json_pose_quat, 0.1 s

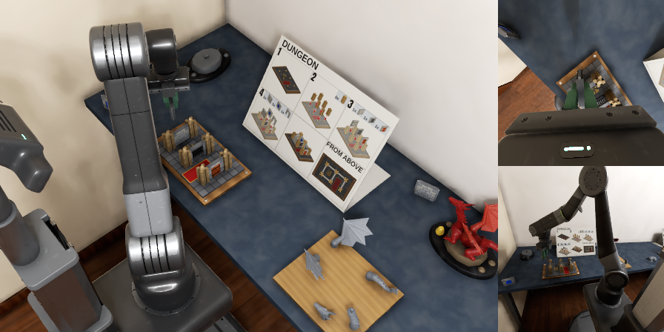R 371 376 141, 4 7 -100, 83 -56 -1, 11. Base. Camera -191 -606 1271, 40 47 -79, 75 -66 -1
{"arm": {"position": [0.371, 0.376, 0.141], "rotation": [0.021, -0.882, -0.470, -0.034], "gripper": 0.011}, "base": [0.000, 0.000, 0.000]}

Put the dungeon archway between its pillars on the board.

{"arm": {"position": [0.384, 0.315, 0.140], "rotation": [0.028, -0.827, -0.559, -0.039], "gripper": 0.000}}
